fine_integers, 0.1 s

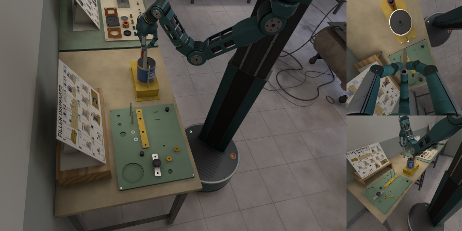R 238 -469 1170, 0 0 -100, 18 98 0, 10, tips 0 -12 151, 11 6 152, -13 8 152. Base. Camera 1084 73 1974, -56 -22 -80, -51 85 13
23841,-46854,116954,-2857,-31271,-23,1044,0,-1236,15144,1122,648,15157,-1321,762,15197,0,0,0

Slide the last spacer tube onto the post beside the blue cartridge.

21142,-46410,117572,-2670,-31300,-141,1381,0,990,13768,-1578,-852,13158,1480,-1038,12997,-3,2,0
